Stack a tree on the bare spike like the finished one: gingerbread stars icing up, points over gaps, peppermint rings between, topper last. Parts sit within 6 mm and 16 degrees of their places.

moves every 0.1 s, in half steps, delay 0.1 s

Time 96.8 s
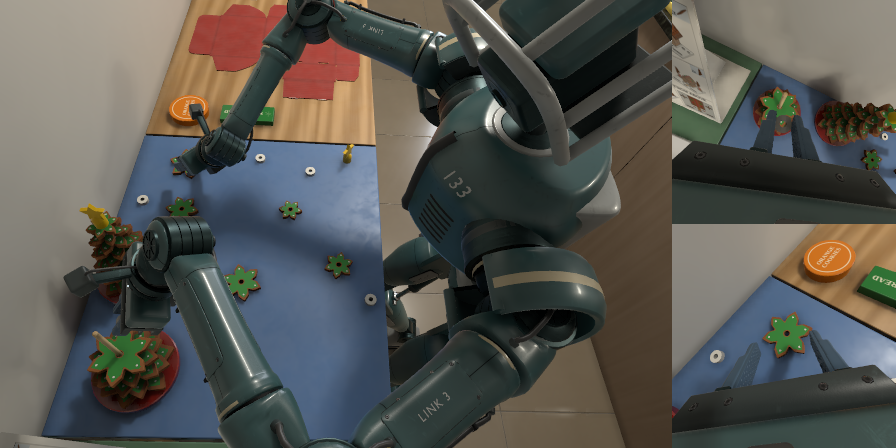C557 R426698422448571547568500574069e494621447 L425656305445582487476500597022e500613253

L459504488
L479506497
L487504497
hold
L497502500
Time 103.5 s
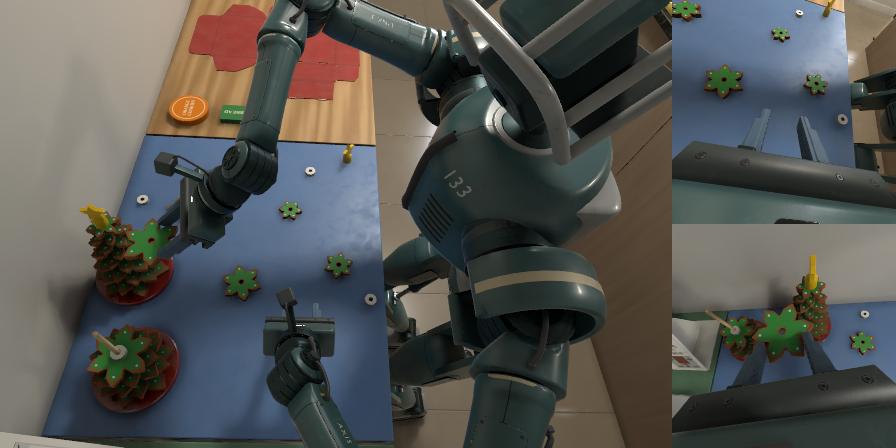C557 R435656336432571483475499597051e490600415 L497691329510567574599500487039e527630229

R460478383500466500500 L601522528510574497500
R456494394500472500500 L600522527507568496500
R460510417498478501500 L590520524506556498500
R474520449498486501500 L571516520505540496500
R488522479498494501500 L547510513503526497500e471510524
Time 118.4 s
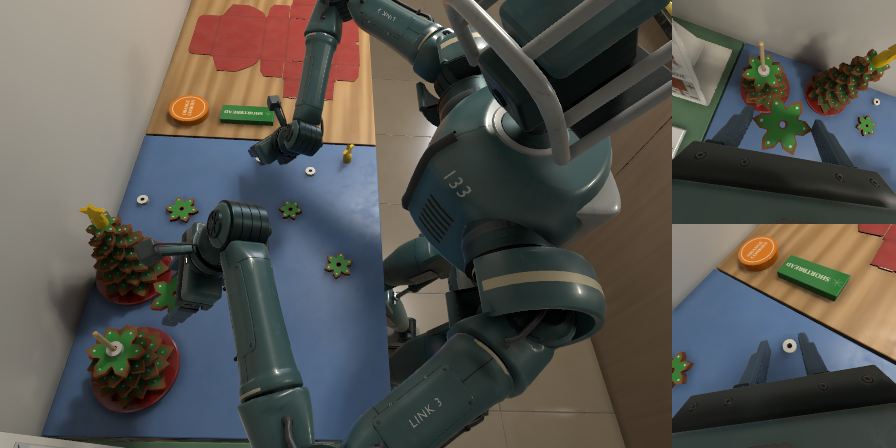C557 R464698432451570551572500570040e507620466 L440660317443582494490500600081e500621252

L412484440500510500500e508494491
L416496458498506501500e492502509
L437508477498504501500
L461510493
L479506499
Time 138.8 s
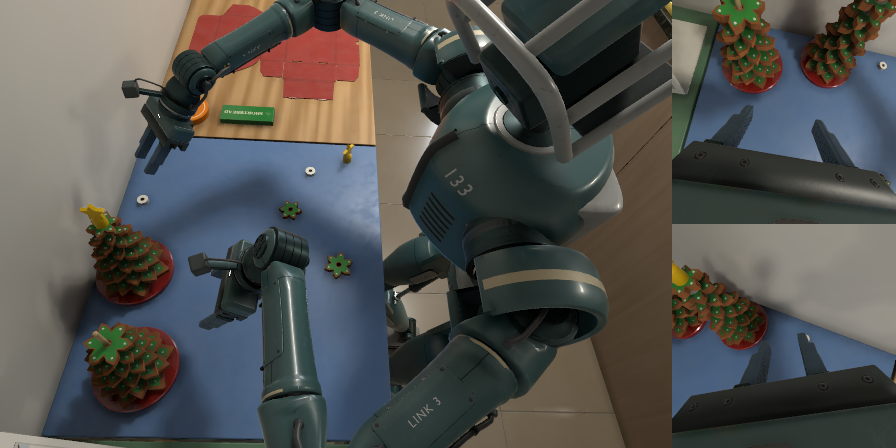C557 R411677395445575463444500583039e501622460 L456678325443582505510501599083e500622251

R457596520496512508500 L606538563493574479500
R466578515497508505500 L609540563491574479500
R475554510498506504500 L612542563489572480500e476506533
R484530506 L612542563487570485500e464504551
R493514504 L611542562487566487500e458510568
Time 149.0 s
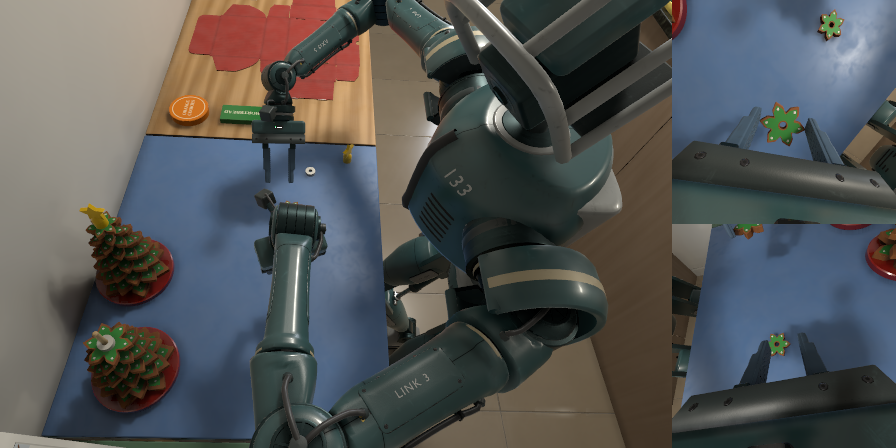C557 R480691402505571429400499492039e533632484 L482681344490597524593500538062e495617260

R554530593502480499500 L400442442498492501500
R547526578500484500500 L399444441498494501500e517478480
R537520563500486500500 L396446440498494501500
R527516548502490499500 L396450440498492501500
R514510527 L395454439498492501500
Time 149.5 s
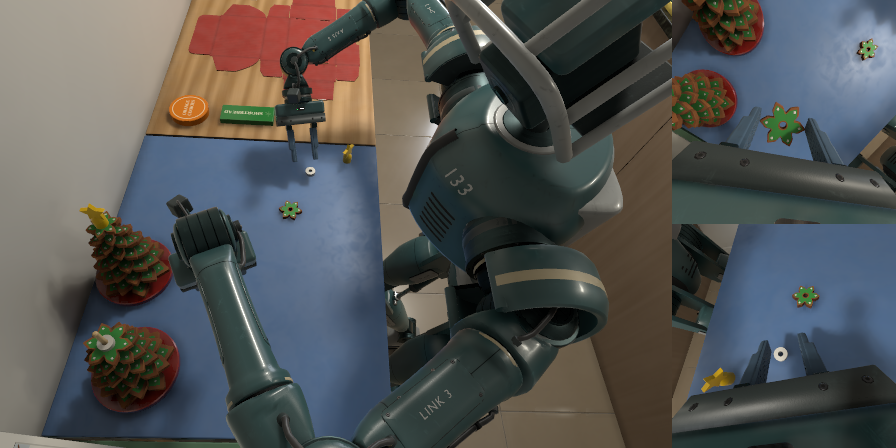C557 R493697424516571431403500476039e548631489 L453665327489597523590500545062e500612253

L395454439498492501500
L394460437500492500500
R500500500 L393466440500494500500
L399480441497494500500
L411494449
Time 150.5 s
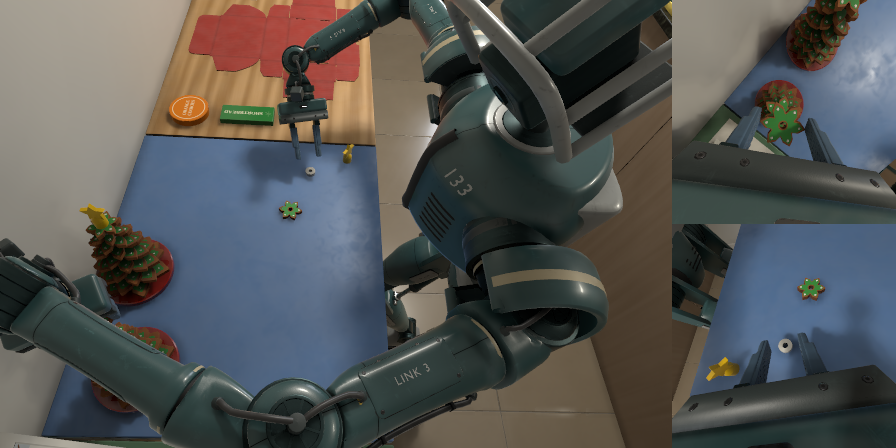C557 R494698425517571432403500476039e549631489 L417657305487597523586500551062e492613265

hold
hold
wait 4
R504508492 L504506499497500497500
R507518486 L507510496495500497500
R509532485 L506516495
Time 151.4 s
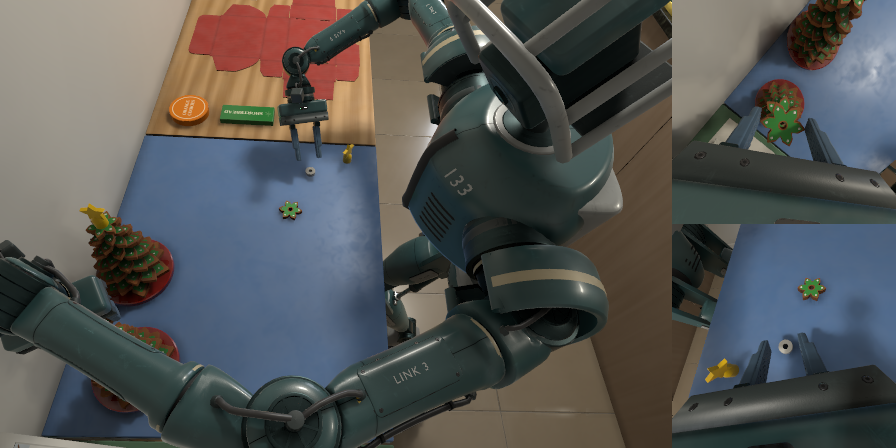C557 R494700424517571432403500476039e548631489 L417658305488597521586500551062e492613266

R508542488 L503522497
R504538492 L500532500
R500526497 L502544499
R500514500 L502544499
R500506500500500500477 L503534500
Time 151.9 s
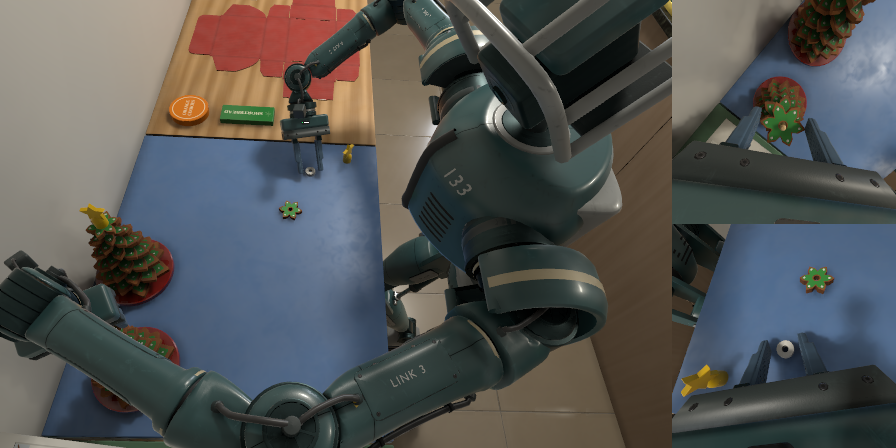C557 R495707422517571431403500476039e546633489 L417665305488597520586500551062e492616265

R500504500 L503526500
L503518500
hold
L503508497
hold
R500500500500500500493
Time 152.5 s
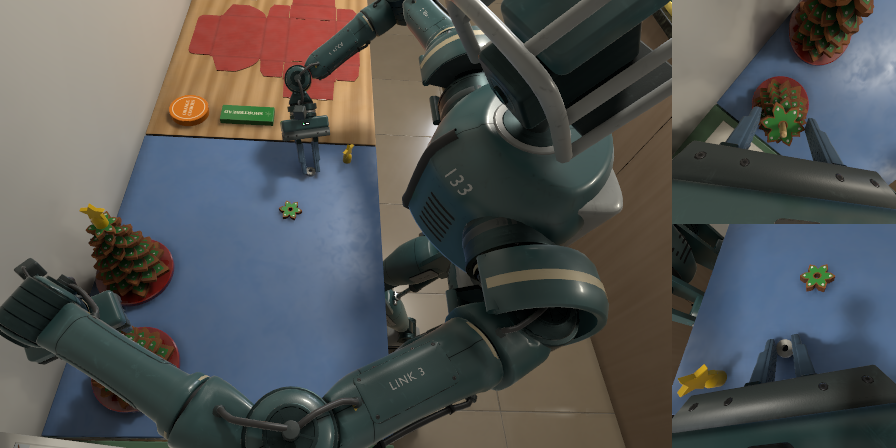C557 R495708422517571431403500476022e546634488 L417669305487597520586501551062e492618264

R500500500500500500504 L500500500500500500500
hold
hold
hold
L500500500500500500516
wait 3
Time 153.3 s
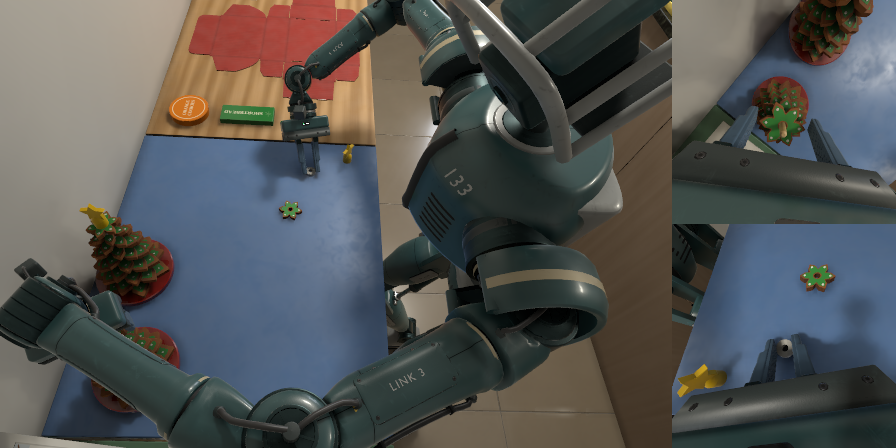C557 R495708422517571431403500476022e546634488 L417669305487597521586501551075e492618264

hold
R498488494 L508494494499500498500
R493472488 L517486486
R479454468500502500500 L535468486502498499500
R464440447500508500500 L553450492503496500497
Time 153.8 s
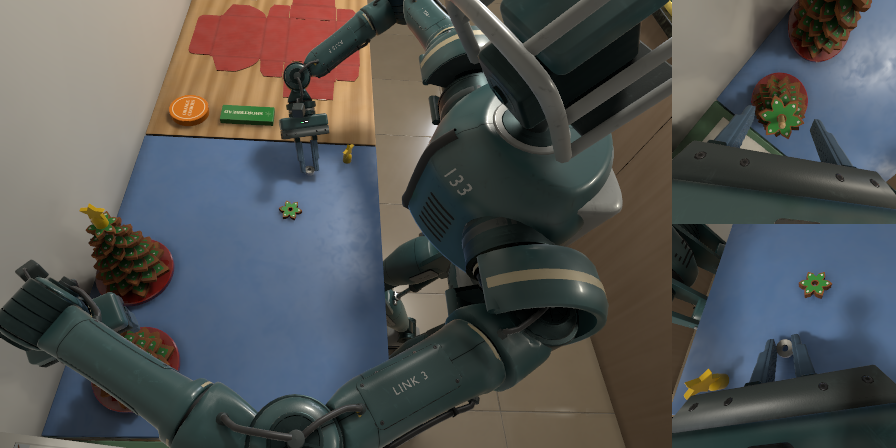C557 R494704421517571431403500476022e546633488 L420667303488597520586500551078e493617262

R450436424500514500500 L576446507507496505500
R440436409498520501500 L594456523511494507495
R436440400498522501500 L606478537514492507500
R434444399498526501500e430492472 L607500544514490507500
R433450400498528501500e428492466 L602524548515490509500
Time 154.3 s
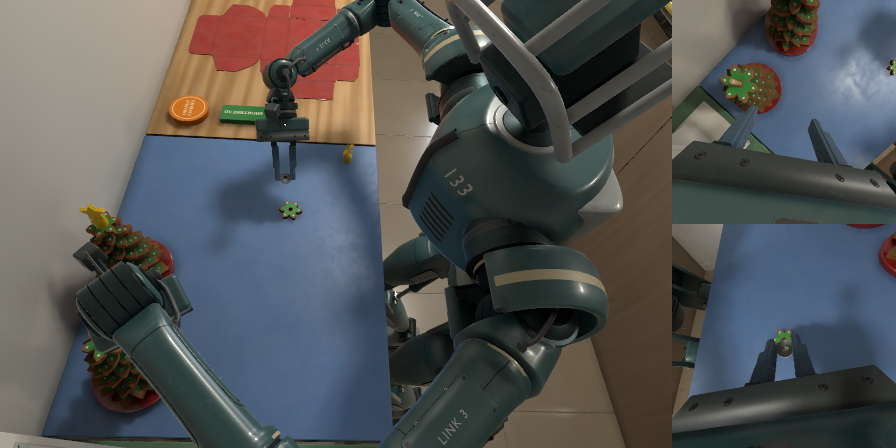C557 R480688399507571430400500491022e535634485 L442658308481595527583501556072e506614246

R433450397498530501500e424492459 L597540552516490510500
R433454397498530501500e421486451 L590556550516490510500
R432456398498532501500e418478441 L585568546516488510500
R430458397500532500500e417472431 L578576542516490510500
R430458397500532500500e421464423 L572582539515490509500e511518491
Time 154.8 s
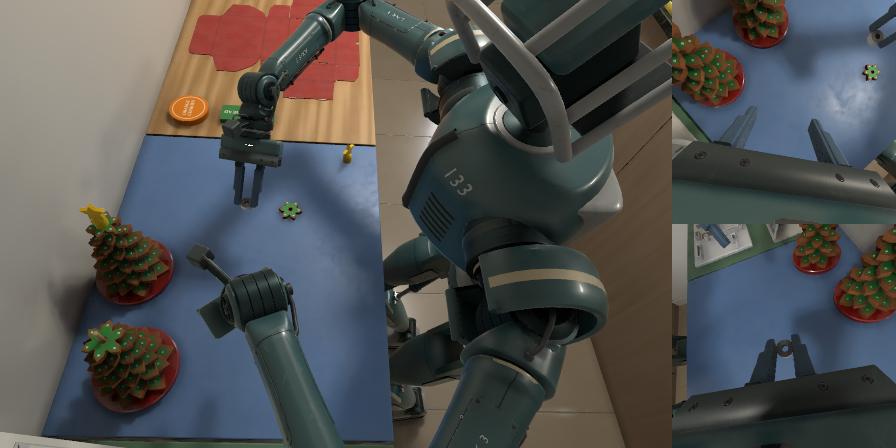C557 R463676372488571430402500518022e514630473 L466671321469588536576501565072e517619236

R432462398498532501500 L562580534512492508500
R432464398498534501500 L551570530511494507500
R430464397498532501500 L539556522507496505500e500554500
R430464397501532502500 L526542515505498503500
R429468398501530502500e454464382 L514524507
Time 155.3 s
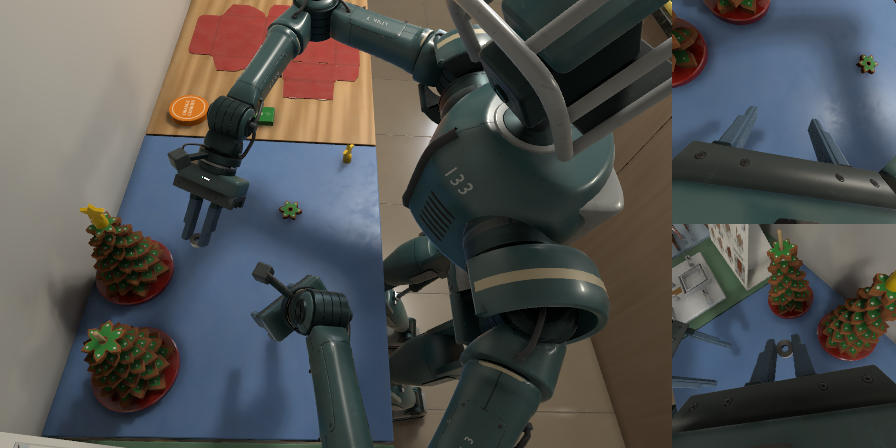C557 R445666344469571436410501544022e495621450 L480690329461582541572500569072e517628235

R429468398498530501500e465472379 L504508502
R430470400498528501500e475482375
R430472400501526502500
R434478404501524502500
R440486412500520500500
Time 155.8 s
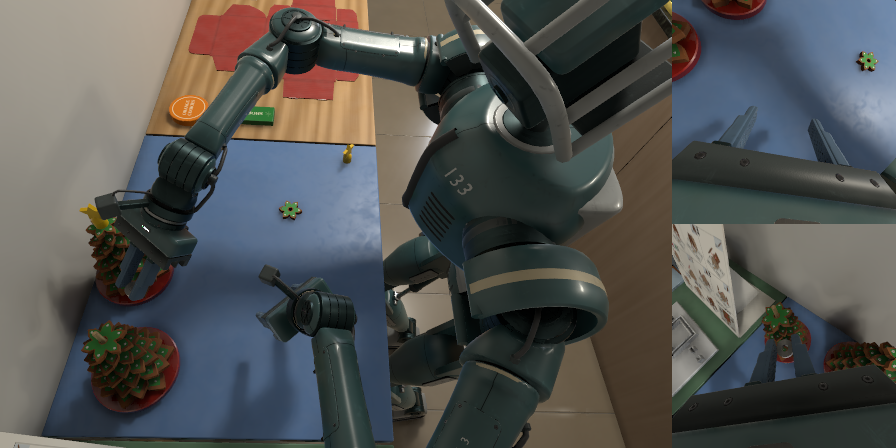C557 R427658317454571446424500565022e486615417 L481692329461582542572500569072e518631235

R455494436498514501500
R472502463501508502500
R483506486501504502500
R491506492500502500500
R493504495500502500500
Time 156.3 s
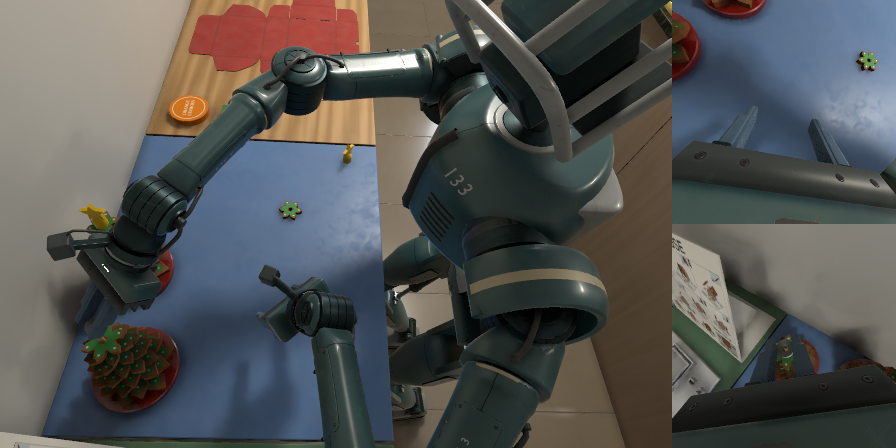C557 R419657304450571450430500571022e489618393 L481692329461582542572500569072e518631235

hold
hold
hold
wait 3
R499502498
R497506497
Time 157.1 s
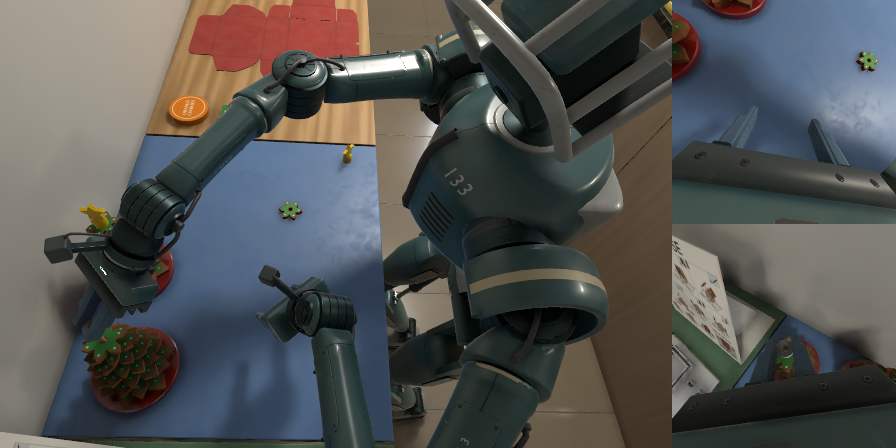C557 R418658304449571451430500572022e489618392 L481692329461582542572500569072e518631235

R499514496
R499520498
R500526500
R500530500
R500528500
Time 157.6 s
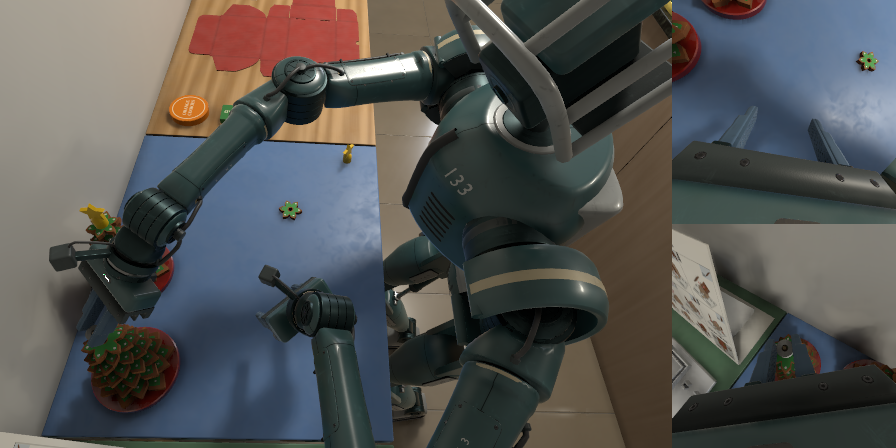C557 R418662303449571451430500572022e489620391 L481692329461582542572500569072e518631235

R500524500
R500518500
R500512500
R500506500
hold
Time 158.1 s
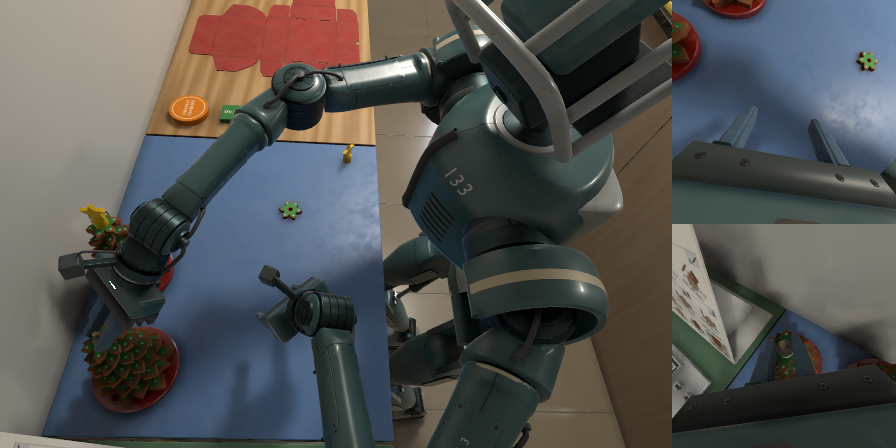C557 R418667303449571451430500572022e489623391 L481692329461582542572500569072e518631235

hold
hold
R500502500500500500514
hold
R500500500
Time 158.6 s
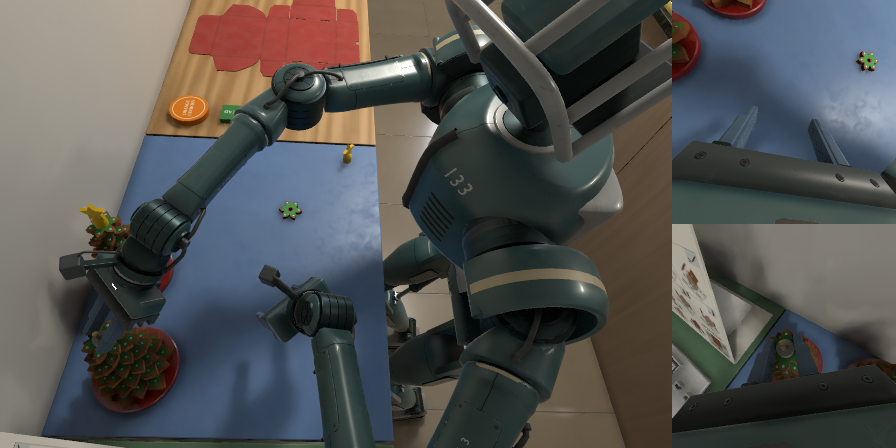C557 R418668303449571451430500572031e489623391 L481692329461582542572500569072e518631235

hold
R504494505 L495500507500498500500
R509484514 L487504519
R515472534 L474508537500494500500
R520464556 L460510559500490500500
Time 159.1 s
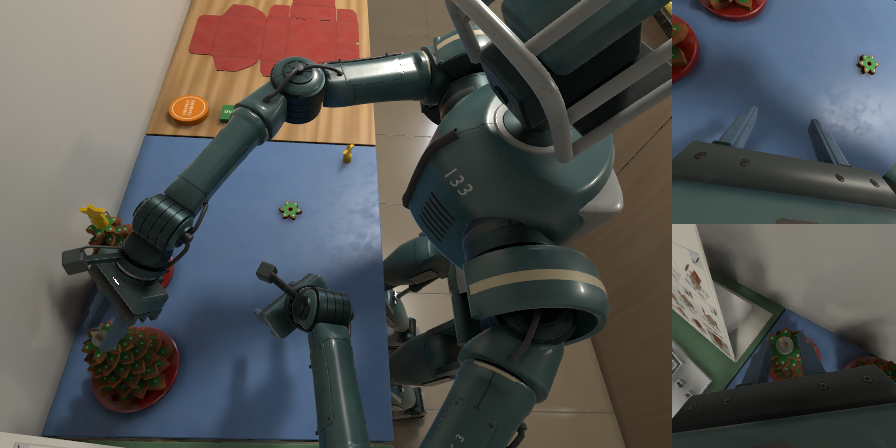C557 R420665306449571451430500572036e488620397 L478693333460582541571500571072e513633239

R522458580502500496500 L449512576500488500500e423520579
R521454597503500495500 L439514589500486500500e420520597
R518454610505500493500 L437514591501484502500e429518600
R516458614505500493500 L444514583501486502500
R513460613505500493500 L455512565500488500500
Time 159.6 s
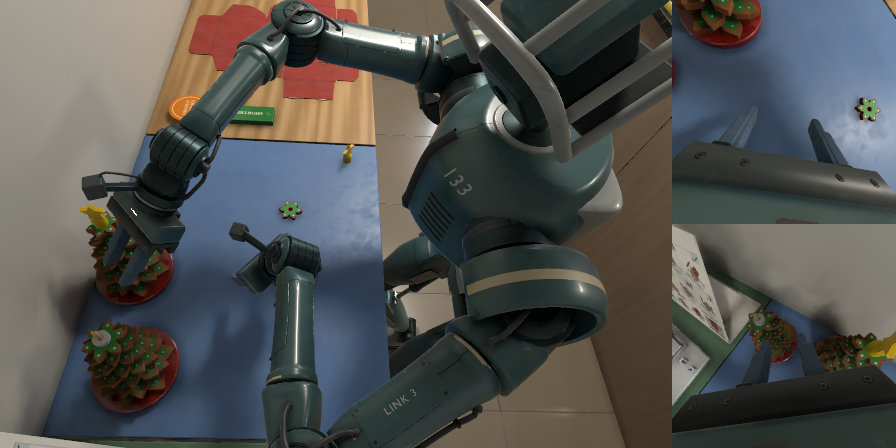C557 R425654329451573453431500572036e487612418 L464696352455582536562500578072e497637258

R513462613506500492500 L467508545500492500500
R512464615506500492500 L482504525
R510464616508500494500e535480583 L492502509
R509466617508500494500e537482576
R507466619506498492500
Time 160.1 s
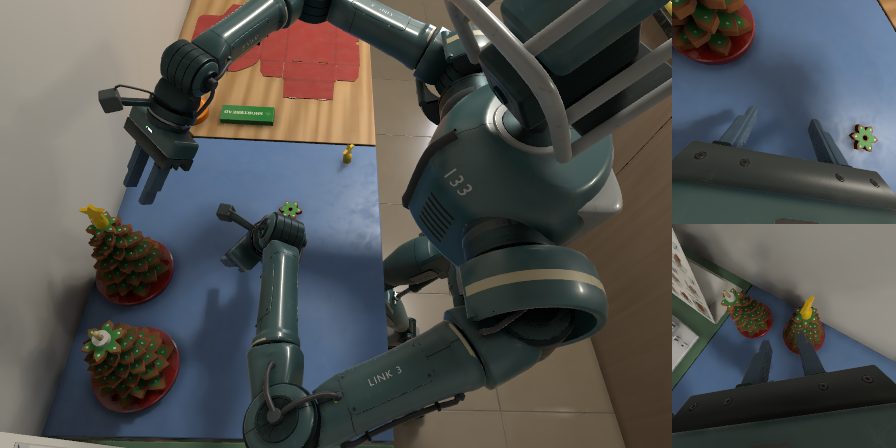C557 R428644362455579458431499572036e496606446 L458697361454582534559500581072e491640270

R506468611505498493500
R505472600503500495500
R505480579
R503486557503500497500
R501492536
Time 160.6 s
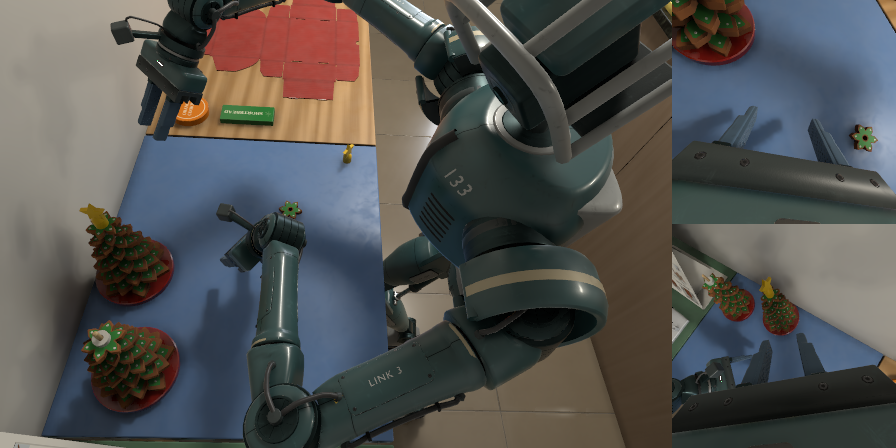C557 R429638384458581459430500572036e503606459 L458697361454582534559500581072e491640270

hold
hold
R500500500
hold
B499498500
B495494500
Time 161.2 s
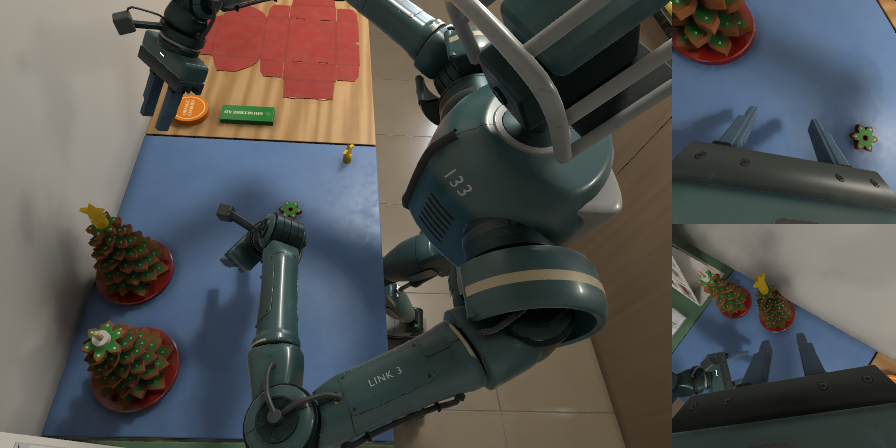C557 R429637387459582460430500572036e505606461 L458697361454582534559500581072e491640270

B489487500
B484479499
B479473499
B476469499
B473467500
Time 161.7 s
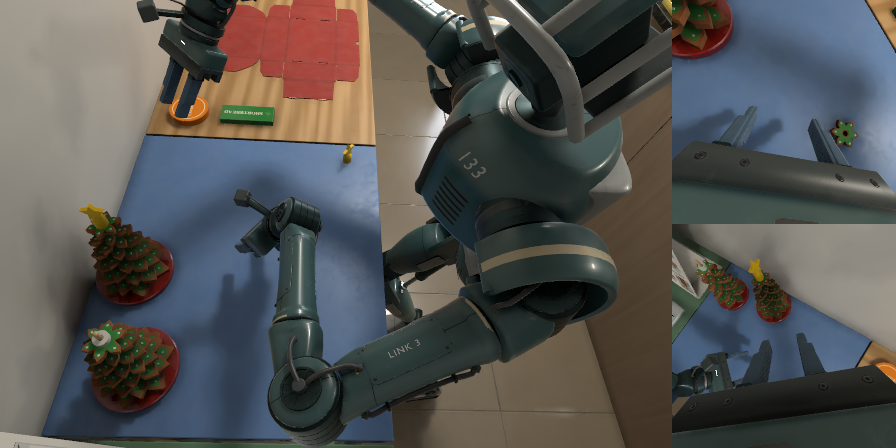C557 R437637397459582460430500572036e511606468 L465697371454582534559500581072e497640278

B473465500
B473466500
B475468499
B478473499
B483478499
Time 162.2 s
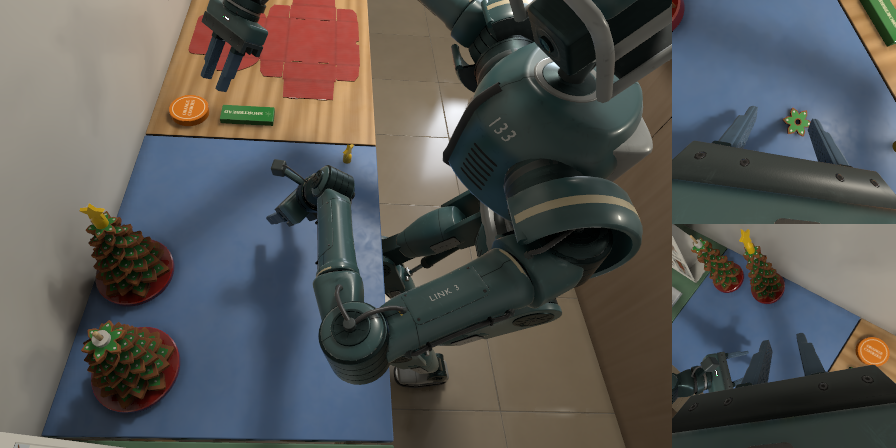C557 R451637415458582460431500572036e526606486 L480697388454582534559500581072e512640295

B488484500
B493491500
hold
hold
hold
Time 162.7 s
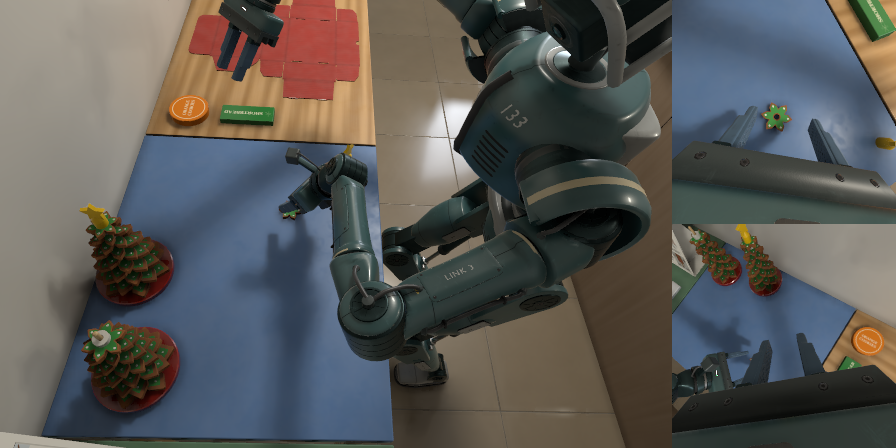C557 R456637420458582460431500572036e532606494 L485697394454582534559500581072e517640303

hold
hold
hold
hold
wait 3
L491508502500498500500
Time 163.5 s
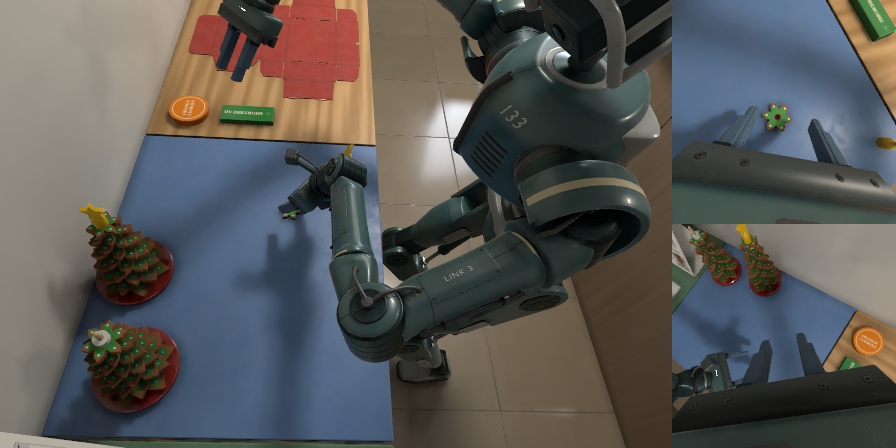C557 R456637420458582460431500572036e532606493 L484697394454582534559500581072e517640303

L484520503
L483536504500496500500
L487548503
L491542502
L497528500
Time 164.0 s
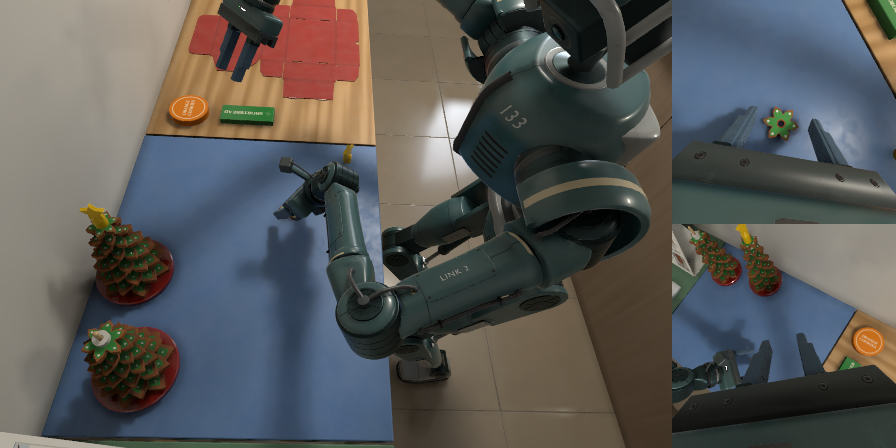C557 R456637420458582460431500572036e532606493 L481706394453582533557500582072e517644305

L500512500
L500508500500500500473
hold
L500502500
hold
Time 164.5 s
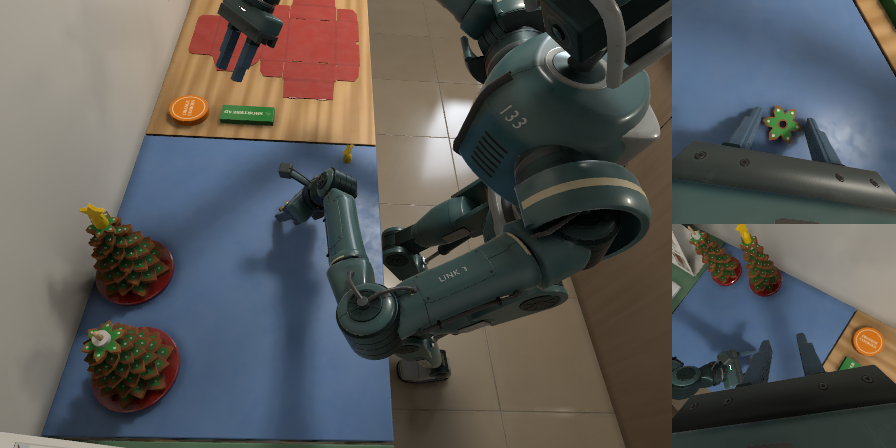C557 R456637420458582460431500572036e532606493 L481708394453582533557500582056e518647305

hold
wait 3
L500502500500498500490
hold
L500502500500500500500
hold
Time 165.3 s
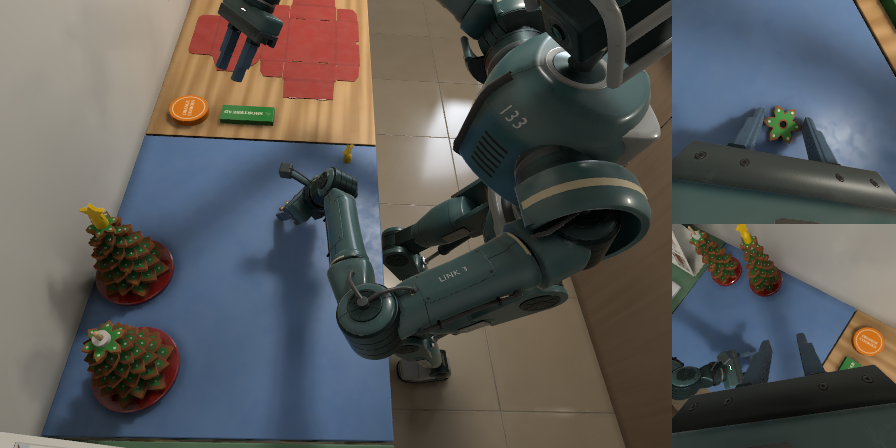C557 R456637420458582460431500572036e532606493 L481708394453582533557500582053e518647305

hold
L497486497
L494468492
L482446478500496500500e496460483
L469432463500488500500
L454422444500480500500
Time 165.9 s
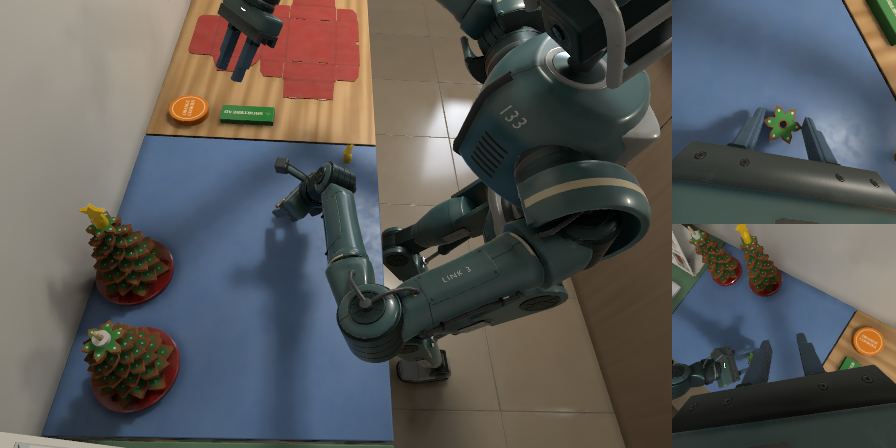C557 R456637420458582460431500572036e532606493 L478700391452582532555500583053e518643303

L445422431499474498500
L441424422499468498500
L437430420498464501500
L433434415498460501500e509462477
L432438411498458501500e509464480
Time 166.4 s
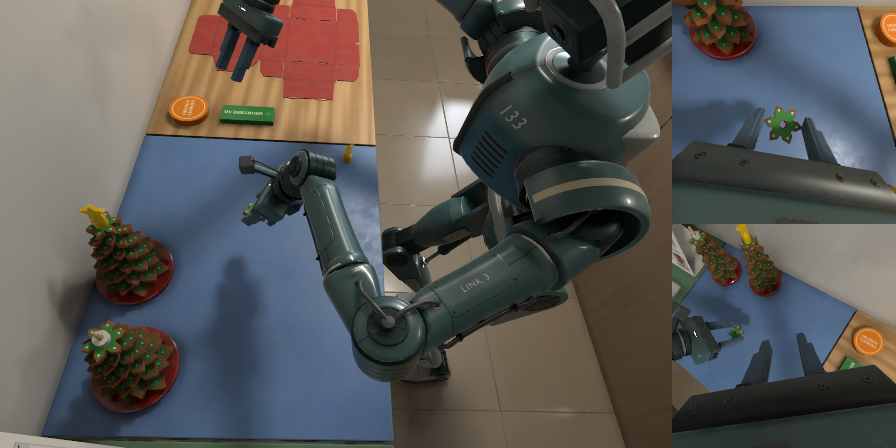C557 R456637420458582460431500572036e532606493 L464680372445582518531500595053e520632294

L433440410500456500500e505466488
L433448410499456498500e503472495
L432450408498458501500e500476500
L431452407498458501500e498478504
L431456404498458501500e496480508
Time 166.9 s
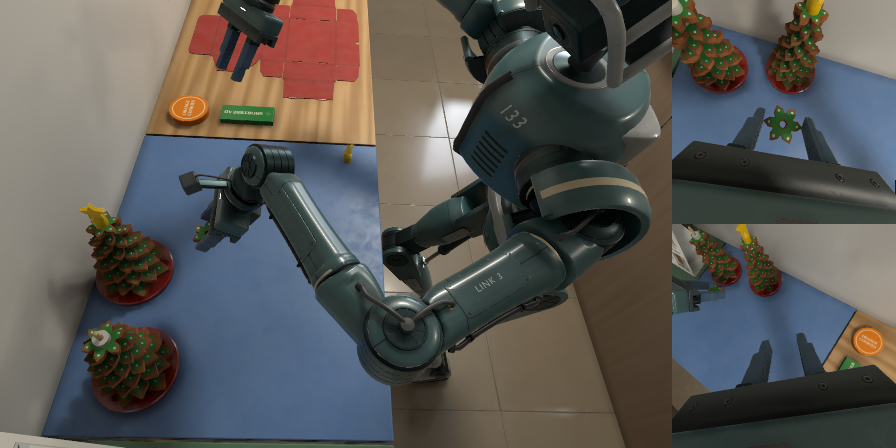C557 R456637420458582460431500572036e532607493 L445664345443582493488500599053e522622291

L431460404500460500500e493480514
L433468403500462500500
L433474400498464501500
L439486408498470501500
L448494418498478501500
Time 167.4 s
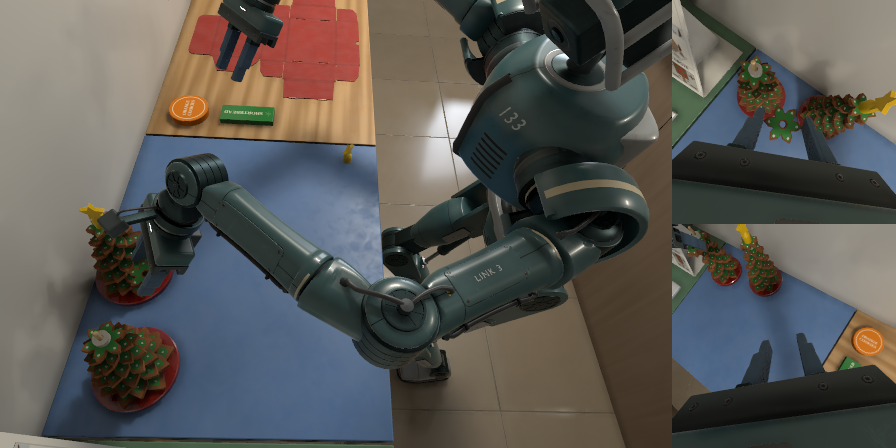C557 R456637420458582460431500572036e532607493 L429656322448582476458500591053e520619295

L464502444498486501500
L479504465498492501500
L489504483498496501500
L493504488
hold
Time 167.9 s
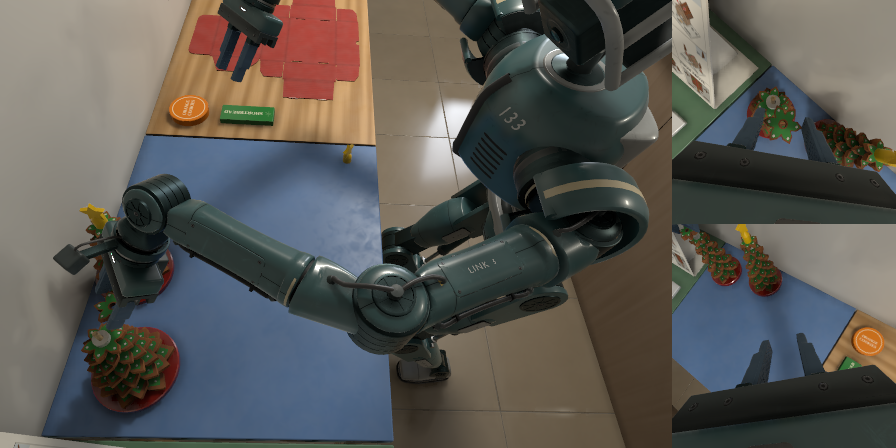C557 R456637420458582460431500572036e532607493 L422656311451582471449500586053e518619299

hold
hold
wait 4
L490500485
L483502470
L478502464
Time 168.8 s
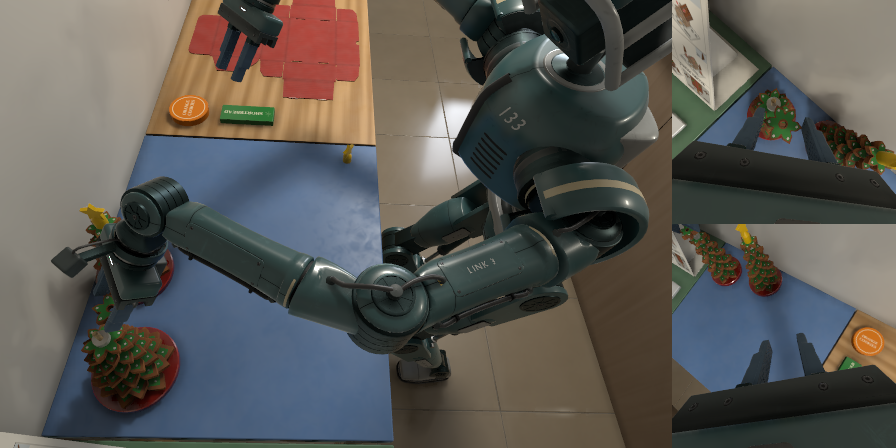C557 R456637420458582460431500572036e532607493 L421657309451582471449500586053e517619299

L480502467
L487502477
L491502486
L496508495
L499518498
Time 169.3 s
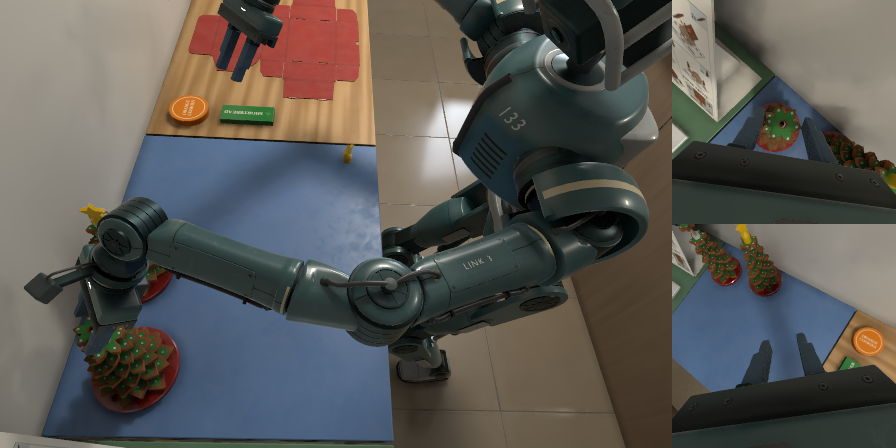C557 R456637420458582460431500572036e532607493 L417657302450582471449500586053e516620301

L500522500
L500522500
L500518500
L500516500
L500514500
